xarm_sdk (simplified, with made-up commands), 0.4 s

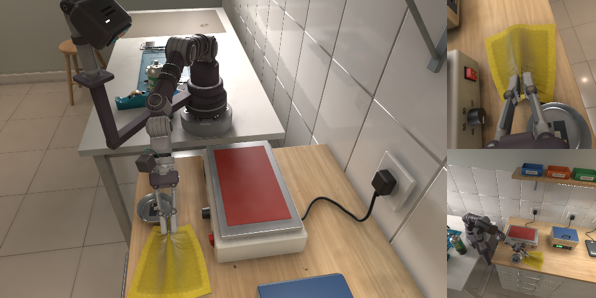R 245 -411 47, 51 -50 -70, -70 -72 0, 4. Camera 528 -617 526, -45 61 -65, 80 60 0
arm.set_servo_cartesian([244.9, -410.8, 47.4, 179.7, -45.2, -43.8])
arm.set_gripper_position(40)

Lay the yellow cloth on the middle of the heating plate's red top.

arm.set_servo_cartesian([266.0, -392.3, 168.0, 179.9, -53.1, -43.0])
arm.set_gripper_position(0)
